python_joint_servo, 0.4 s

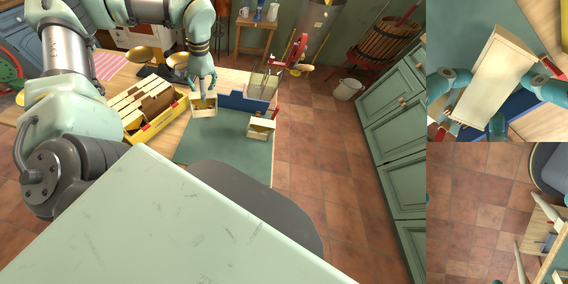R joints 128 88 -94 119 -145 165 51, 290 -460 1137, 0 0 -100, 0 100 0, 142, tips 0 -82 147, 71 41 147, -71 41 147. L joints 116 58 -113 114 -109 100 121, 436 308 1027, 0 0 -100, -16 99 0, 56, tips 0 35 146, 33 -18 146, -30 -17 146. Torso joints 382. Base. Head 32 59. Camera 82 36 1401, 43 27 -86, 53 -85 0
right.servo_j([2.236, 1.528, -1.639, 2.079, -2.539, 2.879, 0.897])
right.gripper.move(0.142)
right.move_thumb(0.000, -0.082, 0.147)
right.move_index(0.071, 0.041, 0.147)
right.move_middle(-0.071, 0.041, 0.147)
left.servo_j([2.022, 1.011, -1.981, 1.993, -1.909, 1.749, 2.115])
left.gripper.move(0.056)
left.move_thumb(0.000, 0.035, 0.146)
left.move_index(0.033, -0.018, 0.146)
left.move_middle(-0.030, -0.017, 0.146)
torso.move(0.382)
base.move(0.000, 0.000, 0.000)
head.move(0.564, 1.033)

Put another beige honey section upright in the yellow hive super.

right.servo_j([2.234, 1.528, -1.638, 2.079, -2.536, 2.876, 0.900])
left.servo_j([2.177, 1.292, -2.076, 1.979, -2.021, 1.927, 2.111])
left.gripper.move(0.041)
left.move_thumb(0.000, 0.034, 0.146)
left.move_index(0.029, -0.017, 0.146)
left.move_middle(-0.028, -0.017, 0.146)
head.move(0.562, 1.033)
